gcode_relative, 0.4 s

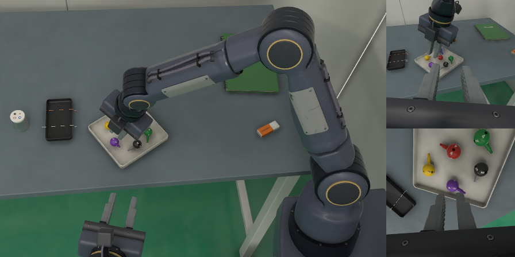R 516 -418 78, 22 -15 -96, -72 64 -27, 15. L 514 -176 208, -24 -93 -27, -96 27 -8, 30. Camera 506 208 1091, -14 -52 -84, -99 13 9

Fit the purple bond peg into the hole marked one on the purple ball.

T1 G91 G1 X-3.4 Y16.5 Z-2.8 A-8.8 B16.8 C37.4 S14.9
